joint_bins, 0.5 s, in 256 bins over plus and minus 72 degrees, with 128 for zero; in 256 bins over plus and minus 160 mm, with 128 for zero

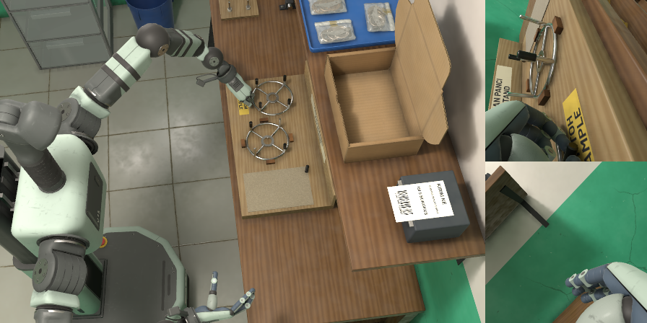R joints 130 95 24 133 -22 10 -12, 475 -231 247, 45 89 10, 89 -44 -11, 81, tips 13 -10 103, 18 89 104, 3 90 105, -11 90 102. L joints 118 38 -25 79 -47 -11 -88, 532 451 28, 32 22 -92, -56 83 0, 1, tips 14 -28 90, 15 -48 91, 6 -36 58, -8 -35 51. Torso joints 694. Base. Camera 525 -617 1634, -1 46 -89, 100 -4 -3

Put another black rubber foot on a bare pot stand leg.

128 128 128 128 128 128 128 255 128 128 128 128 128 128 128 128 128 128 128 128 135 135 134 122 129 112 154 2 128 127 128 128 128 128 128 128 127 128 128 128 128 128 128 128
